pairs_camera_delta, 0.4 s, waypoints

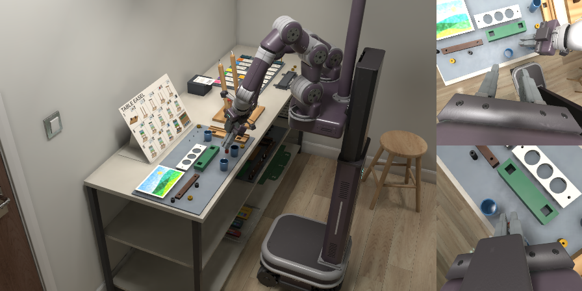R 34 0 2179, -47 86 17, -58 -45 68, 8. L 58 -79 1957, -21 53 82, 79 -40 46, 40. Base. Camera 2112, 0 -83 -56

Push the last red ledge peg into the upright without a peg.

R: position x=+1 y=-33 z=-22 rotation rx=+0.0 ry=-0.1 rz=+0.1 grip=-8 | L: position x=+0 y=+0 z=+0 | base forward=+0 left=+0 turn_left=+0.0
